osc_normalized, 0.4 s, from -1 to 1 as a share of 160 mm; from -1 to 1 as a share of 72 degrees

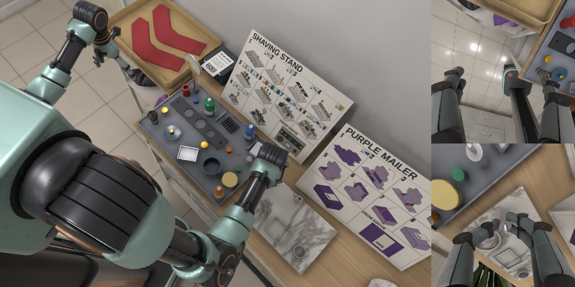R 396 -405 67, 3 -5 -100, 62 -78 6, 8, tips 0 -13 144, 12 12 146, -12 13 146. L 491 231 189, 0 0 -100, 0 -100 0, 126, tips 0 75 145, 12 -74 147, -12 -74 147. Base. Camera 62 -400 1032, 36 20 -91, 47 -88 0

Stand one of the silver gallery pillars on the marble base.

[0.020, 0.002, -0.001, -0.002, 0.001, -0.685, 1.00, 0.000, 0.000, 0.000, 0.000, 0.000, 0.000, 0.000, 0.000, 0.000, 0.000, 0.000, 0.000, 0.000, 0.000, 0.000, -1.00, 0.000, 0.000, 0.000, 0.000, 0.000, 0.000, 0.000, 0.000, 0.000, 0.000, 0.000, 0.000]
